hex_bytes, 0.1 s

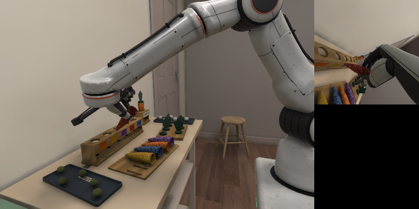R -126 164 699, 33 70 63, -41 -50 77, 31, tips 22 40 176, 34 91 178, 9 93 177, -15 61 79, -31 59 72. Base. Camera 1103, -1 19 98, 100 4 0

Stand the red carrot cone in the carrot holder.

7EC8B183A7CD79F72DE1C800800800800800800800800800800800800800800800800800800
